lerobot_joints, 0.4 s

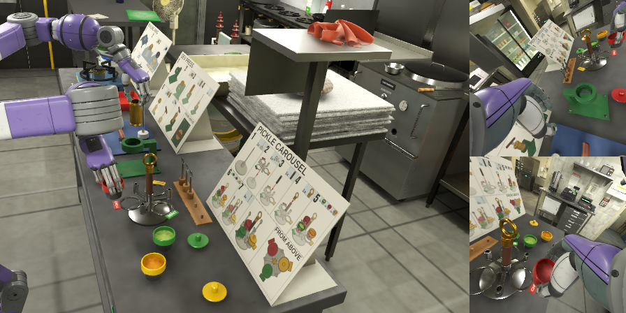R joints 128 26 -113 127 -95 109 11, 391 -145 125, 21 -3 -98, 2 -100 3, 52, tips 15 14 124, 23 80 125, 6 81 126, -10 43 56. L joints 127 62 -99 97 107 -56 -16, 538 222 204, 1 0 -100, -66 75 -1, 33, tips 15 -23 124, 24 -70 125, 6 -70 125, -10 -40 66. Torso joints 454. Base. Camera 250 -1068 748, 41 77 -49, 90 -42 11
{"right_j1.pos": 128.0, "right_j2.pos": 26.2, "right_j3.pos": -113.2, "right_j4.pos": 127.3, "right_j5.pos": -94.9, "right_j6.pos": 109.1, "right_j7.pos": 10.9, "right_grip.pos": 54, "right_thumb_x.pos": 15.5, "right_thumb_y.pos": 13.9, "right_thumb_z.pos": 124.3, "right_index_x.pos": 23.4, "right_index_y.pos": 80.2, "right_index_z.pos": 125.4, "right_middle_x.pos": 5.9, "right_middle_y.pos": 80.7, "right_middle_z.pos": 125.7, "right_ring_x.pos": -10.0, "right_ring_y.pos": 43.1, "right_ring_z.pos": 55.9, "left_j1.pos": 126.9, "left_j2.pos": 61.6, "left_j3.pos": -99.4, "left_j4.pos": 97.2, "left_j5.pos": 106.5, "left_j6.pos": -55.5, "left_j7.pos": -16.4, "left_grip.pos": 34, "left_thumb_x.pos": 14.8, "left_thumb_y.pos": -22.8, "left_thumb_z.pos": 124.0, "left_index_x.pos": 23.7, "left_index_y.pos": -70.5, "left_index_z.pos": 125.3, "left_middle_x.pos": 6.0, "left_middle_y.pos": -70.4, "left_middle_z.pos": 125.4, "left_ring_x.pos": -9.9, "left_ring_y.pos": -40.2, "left_ring_z.pos": 65.8, "t1.pos": 453.9, "forward.pos": 0.0, "left.pos": 0.0, "turn_left.pos": 0.0}

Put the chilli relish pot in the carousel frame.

{"right_j1.pos": 132.2, "right_j2.pos": 21.2, "right_j3.pos": -121.7, "right_j4.pos": 115.5, "right_j5.pos": -93.2, "right_j6.pos": 100.0, "right_j7.pos": 5.7, "right_grip.pos": 38, "right_thumb_x.pos": 16.0, "right_thumb_y.pos": 26.4, "right_thumb_z.pos": 122.6, "right_index_x.pos": 23.1, "right_index_y.pos": 75.0, "right_index_z.pos": 125.2, "right_middle_x.pos": 6.0, "right_middle_y.pos": 74.0, "right_middle_z.pos": 124.5, "right_ring_x.pos": -10.0, "right_ring_y.pos": 43.2, "right_ring_z.pos": 55.9, "left_j1.pos": 127.1, "left_j2.pos": 61.6, "left_j3.pos": -99.3, "left_j4.pos": 97.3, "left_j5.pos": 106.5, "left_j6.pos": -55.7, "left_j7.pos": -16.3, "left_grip.pos": 34, "left_thumb_x.pos": 14.9, "left_thumb_y.pos": -22.4, "left_thumb_z.pos": 124.2, "left_index_x.pos": 23.6, "left_index_y.pos": -70.6, "left_index_z.pos": 125.5, "left_middle_x.pos": 6.0, "left_middle_y.pos": -70.3, "left_middle_z.pos": 125.4, "left_ring_x.pos": -9.8, "left_ring_y.pos": -40.2, "left_ring_z.pos": 65.9, "t1.pos": 452.1, "forward.pos": 0.1, "left.pos": -0.1, "turn_left.pos": 0.0}
